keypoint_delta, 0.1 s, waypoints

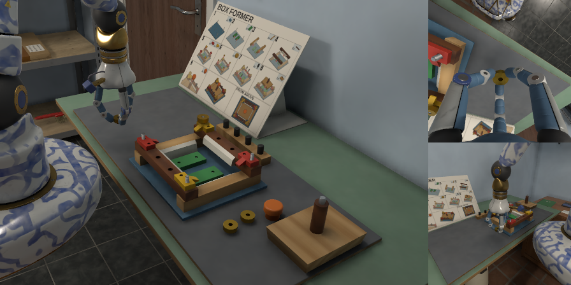R -217 516 978, 0 100 1, -53 -1 85, 22, tips 0 -17 146, 17 10 146, -18 11 146. Base. Camera 609, 2 51 86, 100 -3 0

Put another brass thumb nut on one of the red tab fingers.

R529478467505500524497500473t500514493i481490489m520489489 B500500500
